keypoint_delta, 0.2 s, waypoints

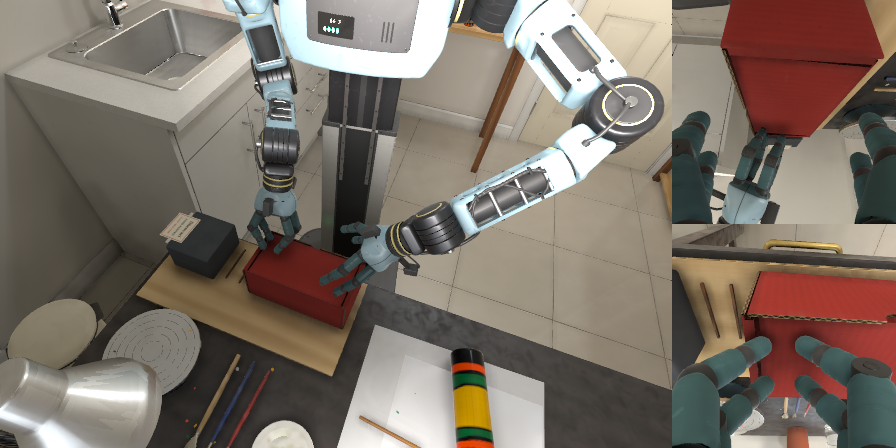R -110 665 506, -10 94 -33, 95 0 -30, 18, tips 18 -17 131, 19 17 131, -19 17 131, -19 -16 131. L 38 622 434, -66 72 21, -30 0 -95, 112, tips 19 66 131, 19 -66 131, -19 -66 131, -19 66 131. Base. Camera 785, 3 76 64, 100 -4 0

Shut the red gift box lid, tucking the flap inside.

R496485501495499501504499498t500500500i500501501m500500500r500500500 L502502498497495501497497500t500499500i500499500m500500500r500500500 B500500500
